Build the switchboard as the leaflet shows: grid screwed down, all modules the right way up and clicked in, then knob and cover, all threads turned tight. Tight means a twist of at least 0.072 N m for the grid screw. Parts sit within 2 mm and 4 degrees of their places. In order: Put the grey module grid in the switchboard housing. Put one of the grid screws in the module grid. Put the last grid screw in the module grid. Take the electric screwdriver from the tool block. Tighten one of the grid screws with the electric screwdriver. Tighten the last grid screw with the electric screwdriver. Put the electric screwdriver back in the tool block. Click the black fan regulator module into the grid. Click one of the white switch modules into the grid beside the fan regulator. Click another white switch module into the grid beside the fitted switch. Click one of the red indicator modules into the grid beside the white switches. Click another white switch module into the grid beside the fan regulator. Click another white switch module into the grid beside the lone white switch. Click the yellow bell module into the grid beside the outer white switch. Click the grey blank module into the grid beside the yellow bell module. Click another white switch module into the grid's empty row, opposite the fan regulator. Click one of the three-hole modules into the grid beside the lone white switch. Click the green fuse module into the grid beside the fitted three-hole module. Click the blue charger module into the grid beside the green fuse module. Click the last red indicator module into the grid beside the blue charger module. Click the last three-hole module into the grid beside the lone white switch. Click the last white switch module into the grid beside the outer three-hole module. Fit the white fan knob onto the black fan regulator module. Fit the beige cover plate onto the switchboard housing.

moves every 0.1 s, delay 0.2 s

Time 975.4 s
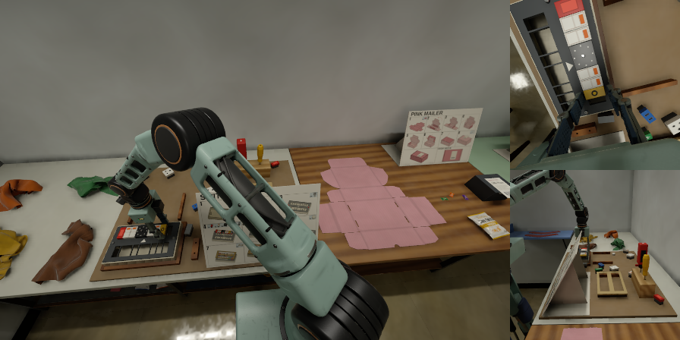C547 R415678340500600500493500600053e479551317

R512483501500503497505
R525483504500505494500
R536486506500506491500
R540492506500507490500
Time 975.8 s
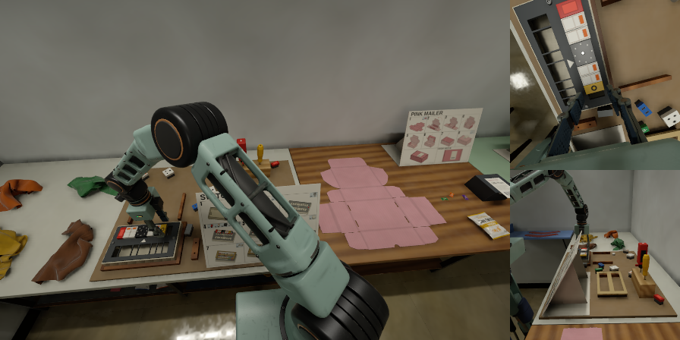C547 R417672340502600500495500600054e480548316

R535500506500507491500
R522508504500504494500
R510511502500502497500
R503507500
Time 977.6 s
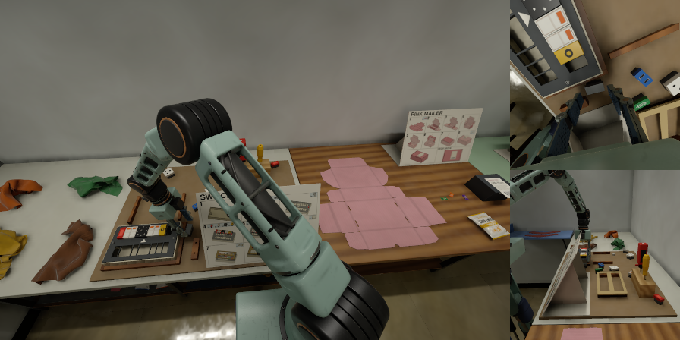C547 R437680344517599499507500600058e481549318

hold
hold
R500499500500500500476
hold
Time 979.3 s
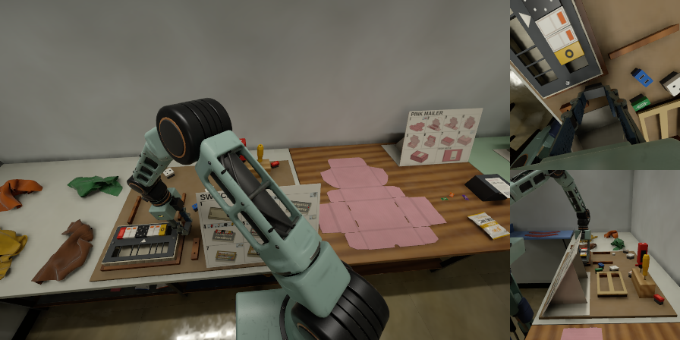C547 R436677343516599499506500600043e482547317

R465488493500492500500
R476504495500494500500
R489513498
R497513500
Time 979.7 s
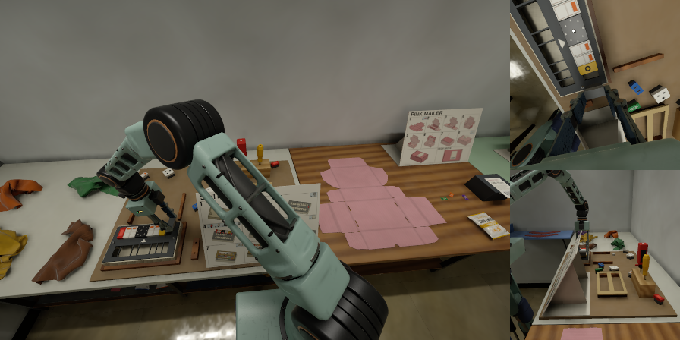C547 R423667341517598501496500600043e478547313

R500507500
R500502500
hold
hold
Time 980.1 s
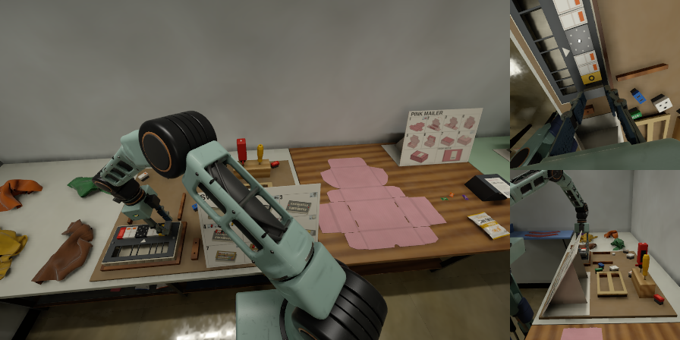C547 R420671340517599501493500600043e475551313

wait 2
R499501500
R498503501500499500500
R498505501
R498505500
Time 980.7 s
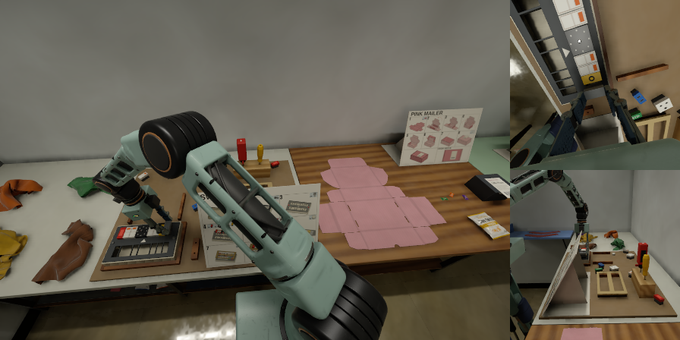C547 R420672341517599501493500600043e475551313

R499505500
R500506500
R500506500
R500506500
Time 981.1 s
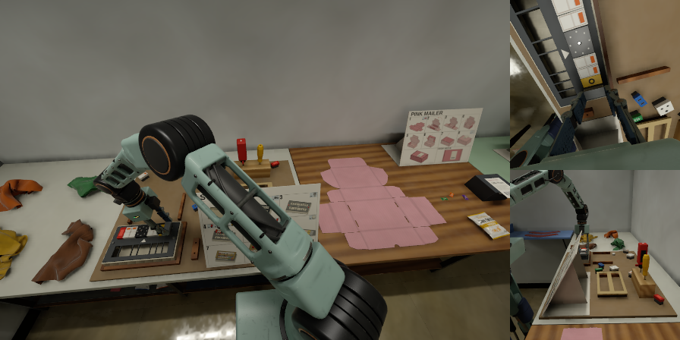C547 R419674341517599501492500600043e474553314

R500506500
R500507500
R500508500
R500508500
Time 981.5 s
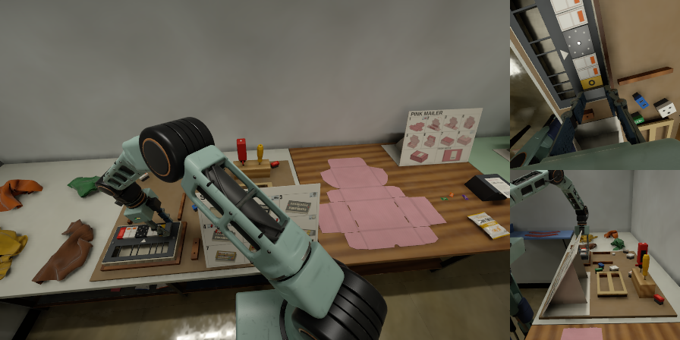C547 R419676341517599501492500600043e474555314

R500508500
R500510500
R500512500
R499501501
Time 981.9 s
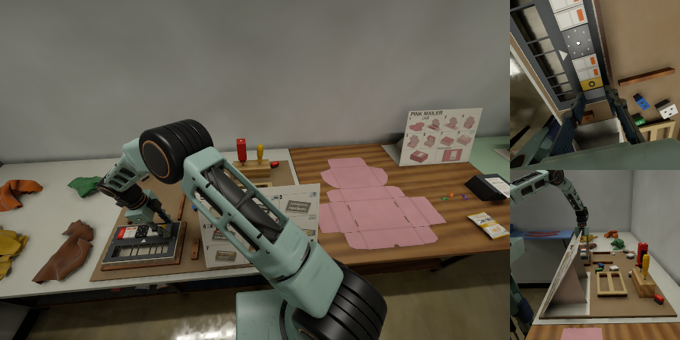C547 R419677341517599502492500600043e473556314

hold
hold
R500498500
hold
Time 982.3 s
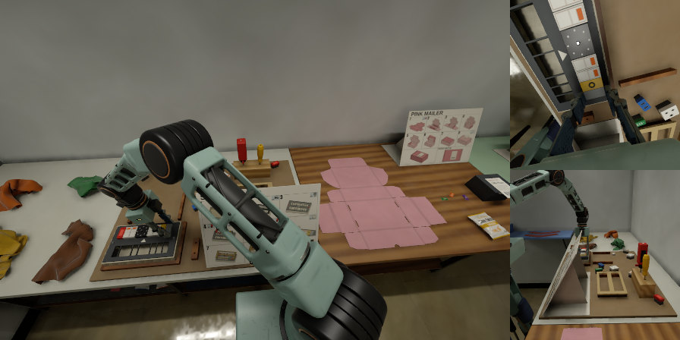C547 R420678341517598501492500600043e473556314

hold
R500500500
hold
hold
hold
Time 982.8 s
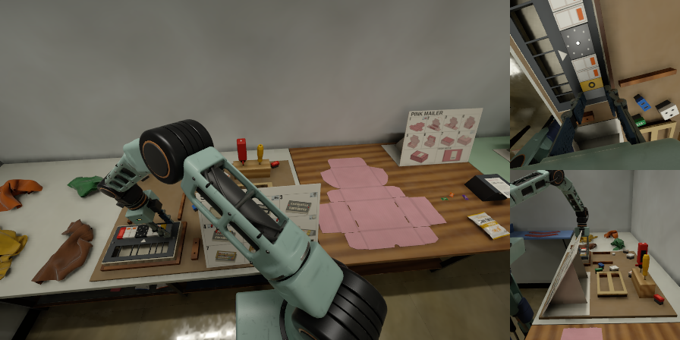C547 R419678341517599501492500600043e473556314

R500499500500500500510
hold
hold
hold
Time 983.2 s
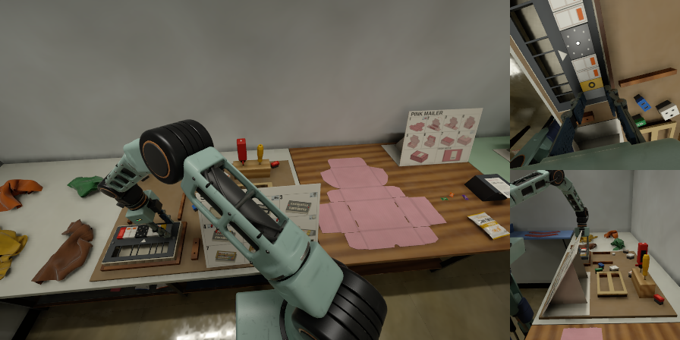C547 R419678341517599501492500600043e473556314

hold
R500499500
R500497500
R501490502500501500500
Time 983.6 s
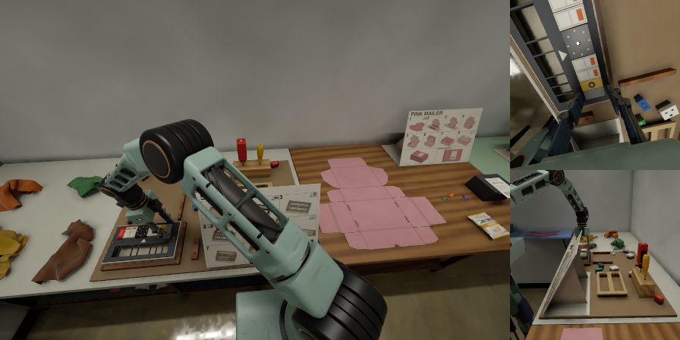C547 R419678341517599501492500600053e473556314

R503482504501503500505
R508481513502511501500
R515486525504522502500
R522492536505530502500
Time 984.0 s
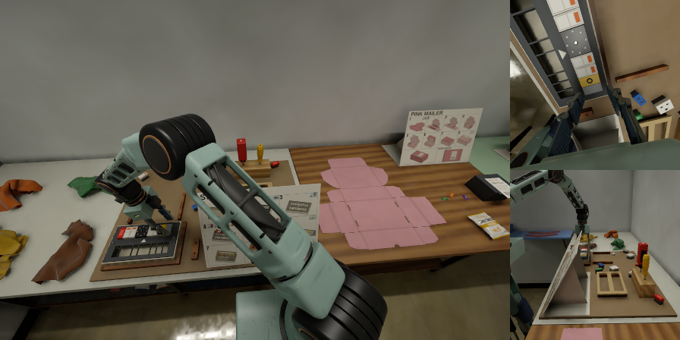C547 R420672342517599502497499600057e475553314

R526496541506536502500
R526498543506538503500
R526498544506537503500
R527498545506537503500
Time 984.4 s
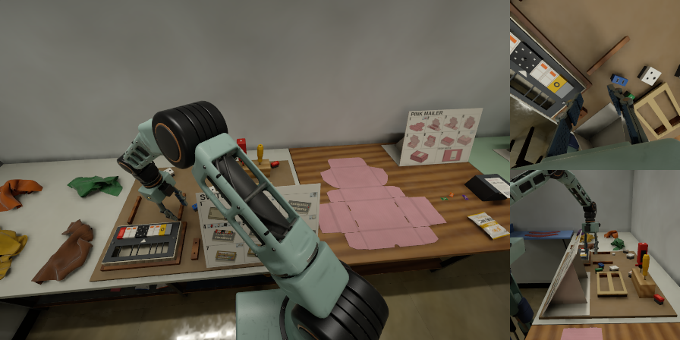C547 R430669358515599502544492590058e480549317

R527498545506539503500
R526498543506538503500
R527498544506538503500
R527498543505537504500
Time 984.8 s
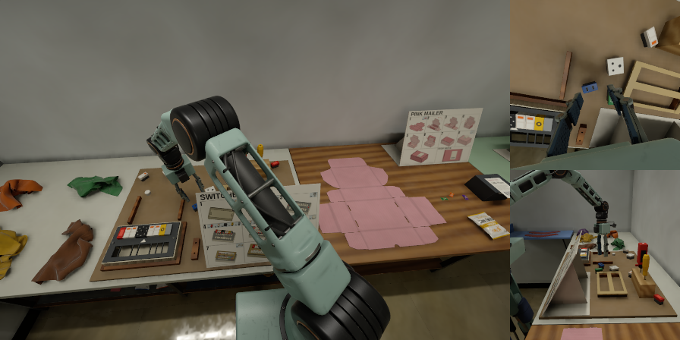C547 R442668378512599503586488549058e485550322

R527498544505538504500
R527498544505538504500
R527499544505538504500
R526500543504537504500
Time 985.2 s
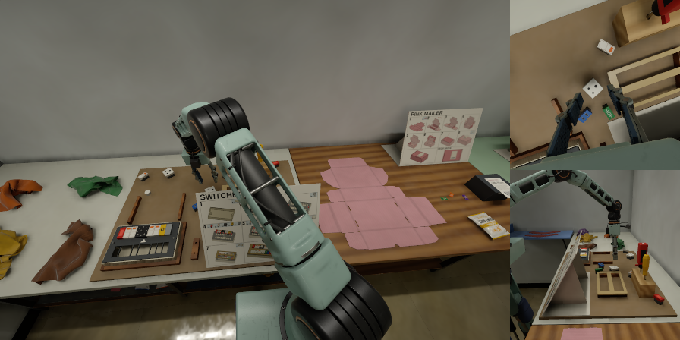C547 R453668395509600504600491500058e489554328

R523502539503534503500
R518507530503526502500
R511512518503515502500
R504512508502507501500
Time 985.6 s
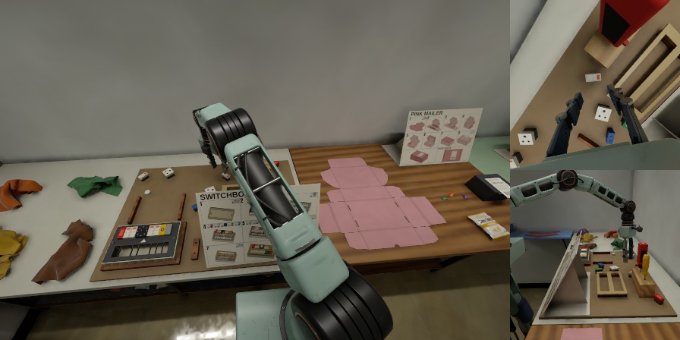C547 R465668415506600505582498442058e493563335

R501507503
R500503501
R500501500
hold
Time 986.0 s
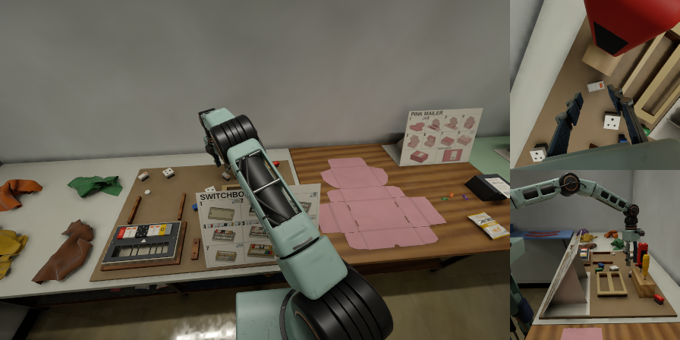C547 R467672418506600506575500434058e495569338

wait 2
R500502500
R501506500
R503515501500501500500
R504522501
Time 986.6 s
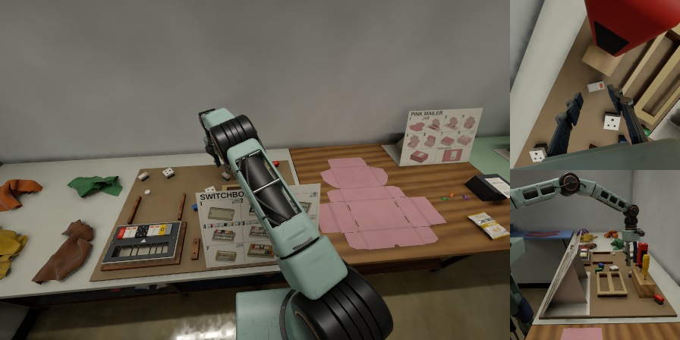C547 R467673418506600507576500435058e494569338

R502524501
R501520500
R500514500
R500508501
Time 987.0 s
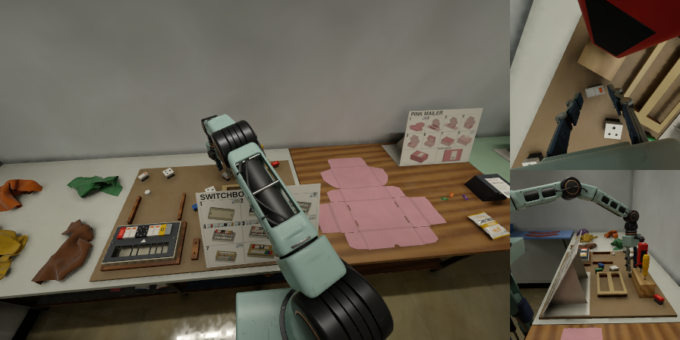C547 R469681418506600506575500434058e494574339

hold
hold
R500500499500501500476
hold
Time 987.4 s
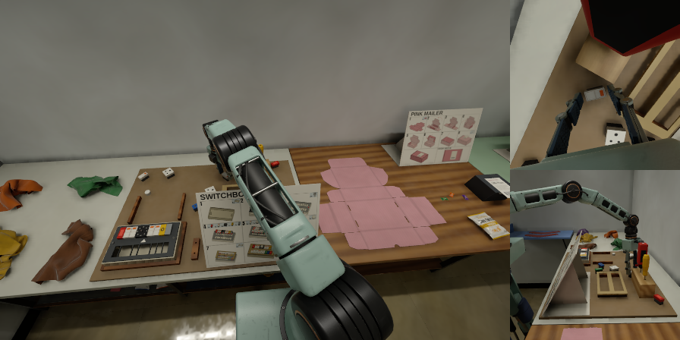C547 R469685419506600506575500434058e494577340

R500500500
hold
hold
hold
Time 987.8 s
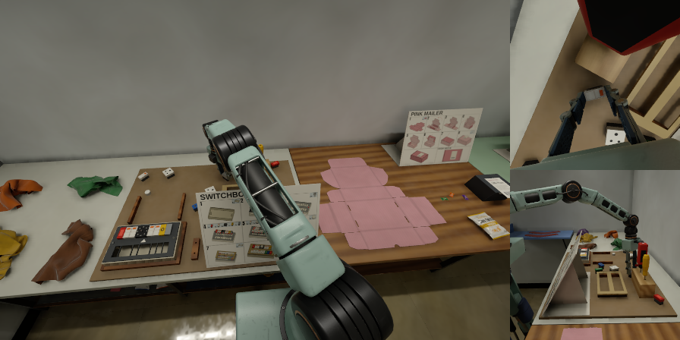C547 R469685418506600506574500433046e494577340

hold
hold
R500498500
R499494499500499500500
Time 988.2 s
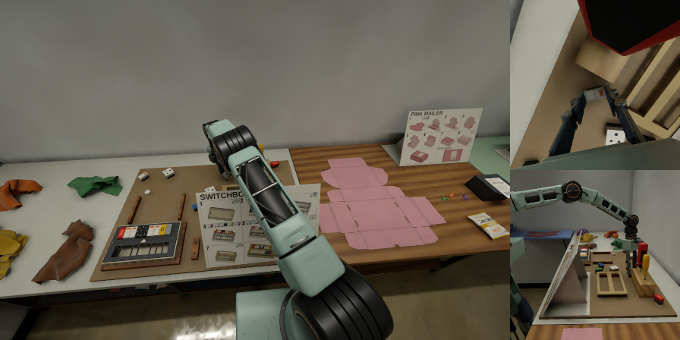C547 R469685418506600506574500433043e494577340

R497485496500497500500
R493478491499493500500
R483480477498484500500
R473486464498475500500
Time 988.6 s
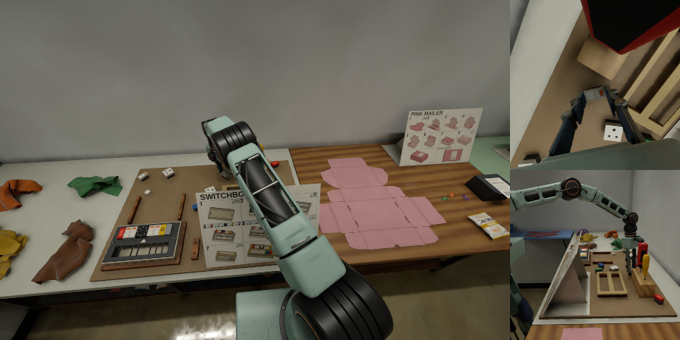C547 R468680417505600507577500436043e494574339

R466490455498470500500
R463492452497467500500
R463494452497466500500
R462494451498466500500
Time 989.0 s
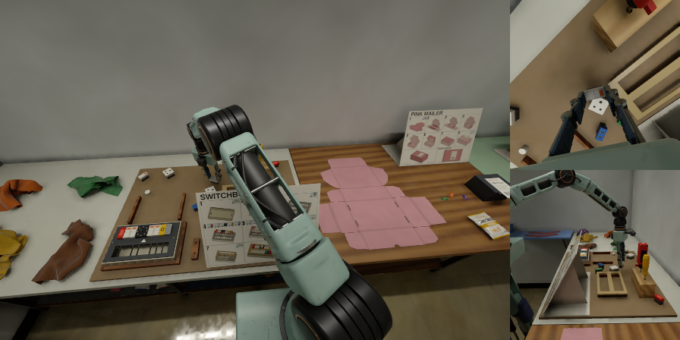C547 R455674401503600506595499470043e491560332

R462494450498466500500
R463494451498466500500
R463494451498466501500
R463494452499467501500
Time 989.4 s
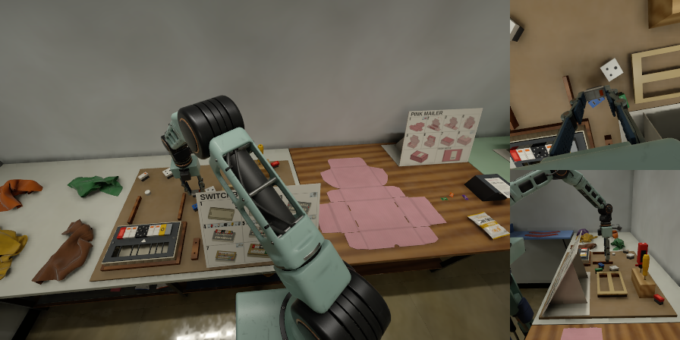C547 R438672379500600504597499522043e487551324

R462494451499466501500
R462494451499466501500
R463493453499467502500
R463494452500466502500
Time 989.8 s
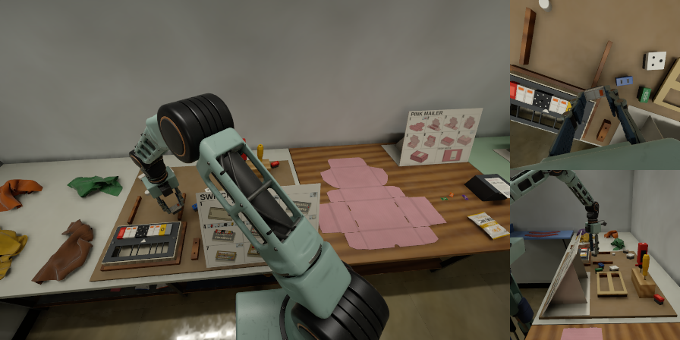C547 R423669361497600503577500563043e483546317

R463494451500466502500
R463495451501467502500
R465497455501469502500
R469501461501472502500
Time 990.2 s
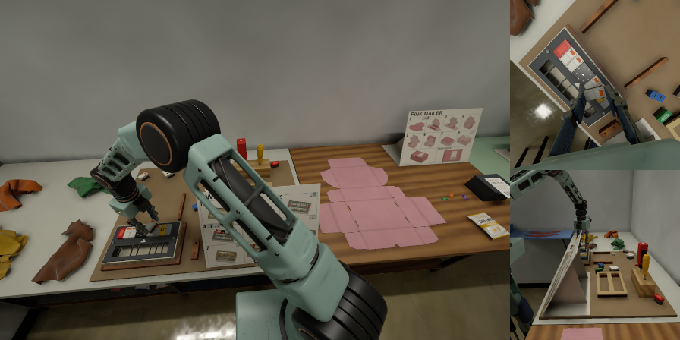C547 R405666337494600500529502596043e478546311

R479510474500481502500
R490517487500491501500
R496514495500497501500
R499507499
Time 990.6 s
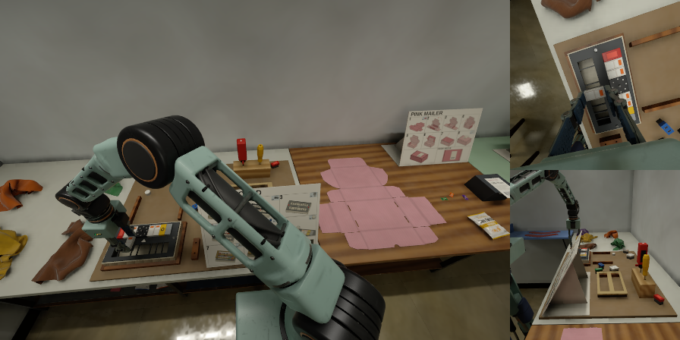C547 R394668322492600499494501600043e472549307

R500502500
hold
hold
hold
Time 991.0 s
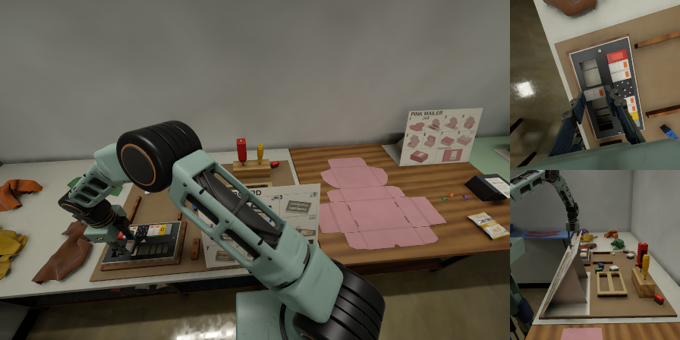C547 R393671321491600499493500600043e470552307

hold
R501501500
R501504501
R502505501
R501506501
R501506500
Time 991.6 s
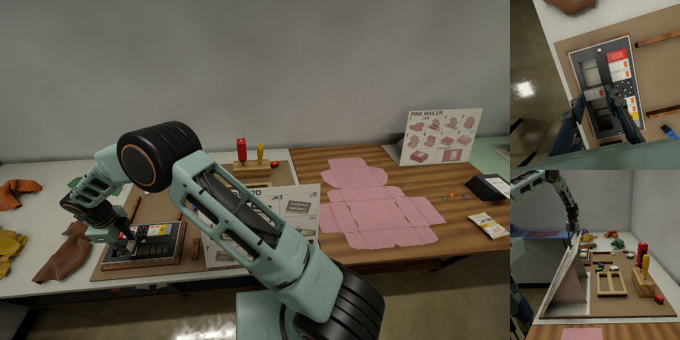C547 R393672322491600499493500600043e470552307

R500506500
R500505500
R500505500
R500507500
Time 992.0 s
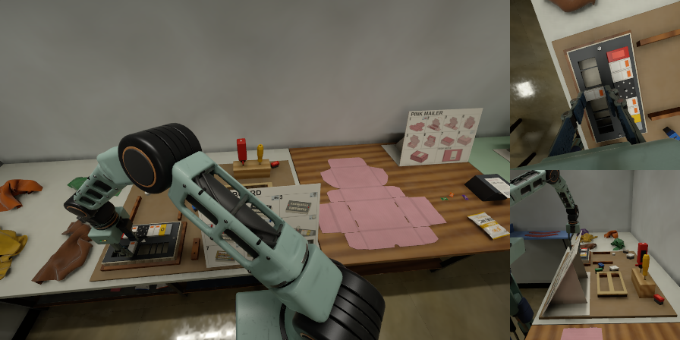C547 R393675322491600499493501600043e470553308

R500508500
R500508500
R500507500
R500509500
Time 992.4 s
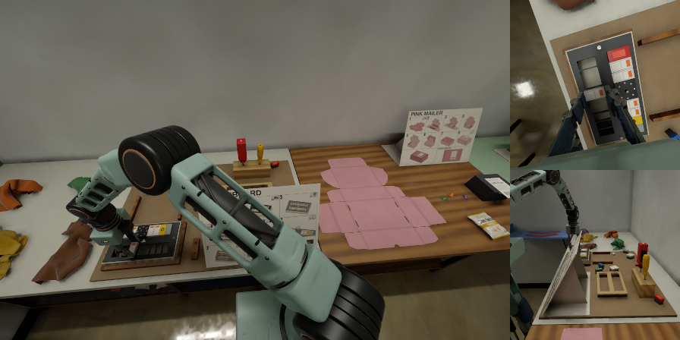C547 R393677322491600499493500600043e469555308

R500511500
R500513500
R499500500
hold
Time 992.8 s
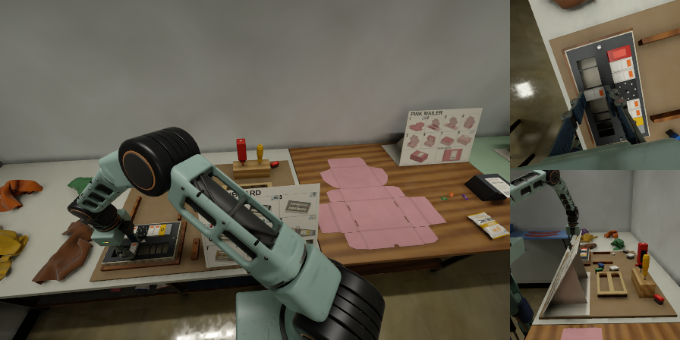C547 R393678322491600499493500600043e468555308

hold
hold
hold
hold
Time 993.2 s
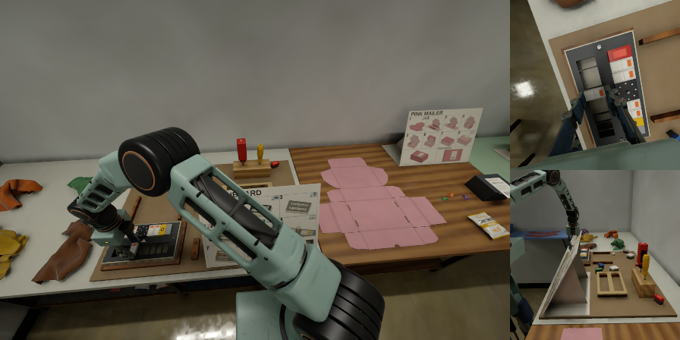C547 R393678322491600499493500600043e469555308

R500500500
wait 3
R500500500500500500510
hold
hold
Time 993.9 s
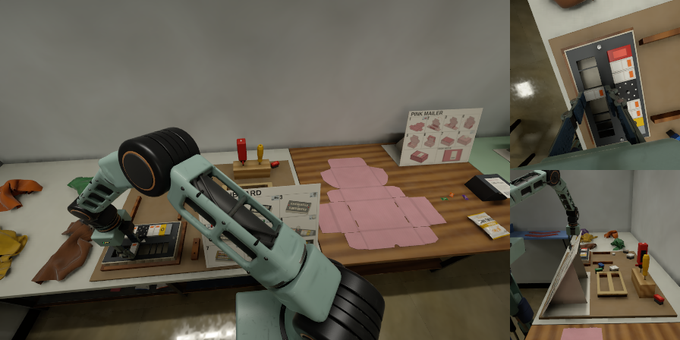C547 R393678322491600499493500600043e469555308

hold
hold
R500497500
R501494501
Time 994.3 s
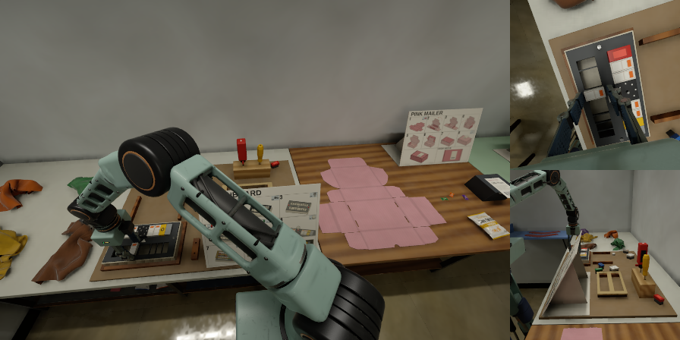C547 R393678322491600499493500600053e469555308

R504487504500502500500
R508482509500506499505
R518484523499515499500
R528490536498525498500
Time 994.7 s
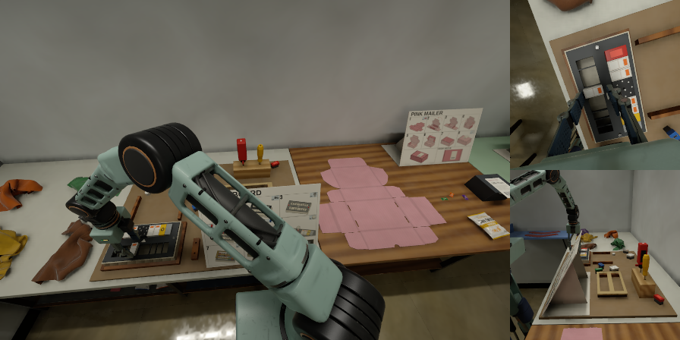C547 R394674323491600499495500600053e470553308

R535495545497530497500
R537497547498532497500
R537499548499532497500
R537499547499532498500
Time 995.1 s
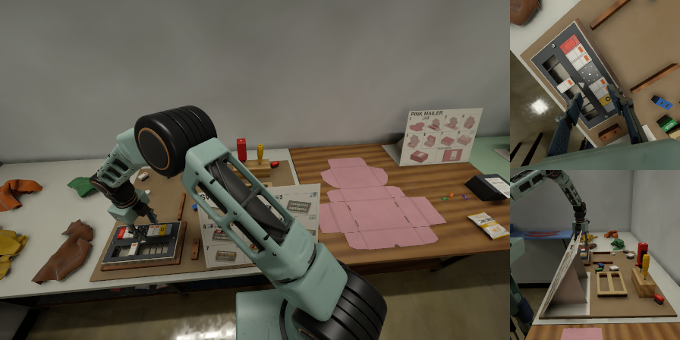C547 R407670339494600499533503594058e476548311

R538498548499533498500
R537498547500532497500
R530501539500526497500
R523504530500520498500
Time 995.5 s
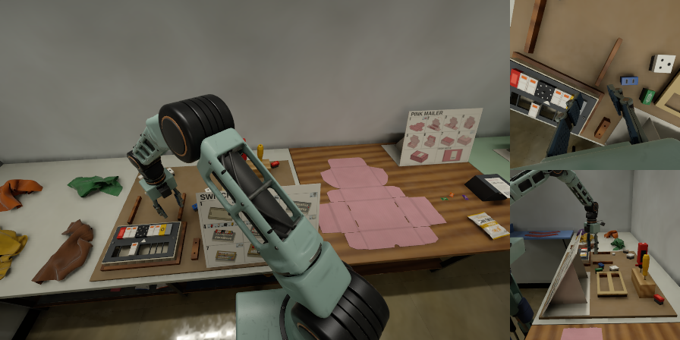C547 R424669360497600500574502567058e483547318

R513504517500512499500
R506503506
hold
R500501500501500500500
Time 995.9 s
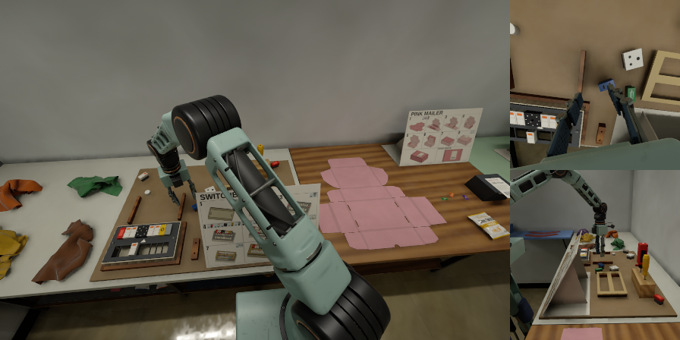C547 R432671371500600499589501546058e485549322

hold
hold
hold
B500498499
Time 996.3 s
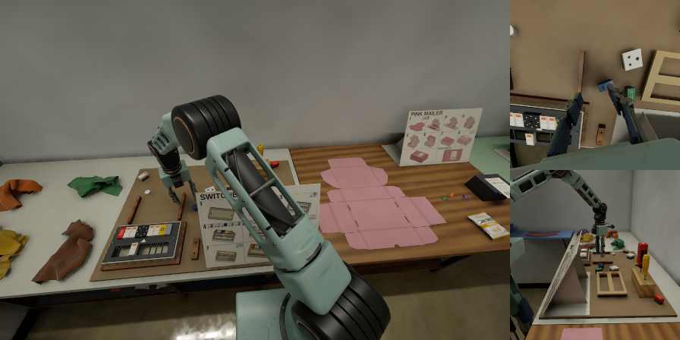C547 R433671371500600500589500545058e485549322

B501496498
B501496498
hold
hold
hold
